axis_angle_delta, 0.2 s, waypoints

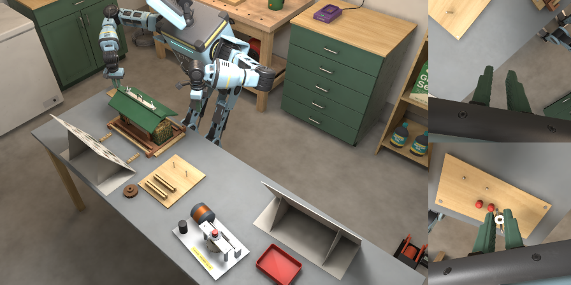R 407 -343 90, 0 0 -100, 64 -77 0, 13. L 402 369 316, 0 0 -100, -84 -54 0, 20. Base. Camera 1304 1346 1440, -50 -49 -72, -68 73 -3

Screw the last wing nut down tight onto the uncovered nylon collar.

right position: 0.4 2.3 2.3; rotation: 0.04 0.03 1.00 9.6; gripper: 0.7
left position: 0.0 0.0 0.0; rotation: -0.02 -1.00 -0.07 0.1
base: 0.0 0.0 0.0
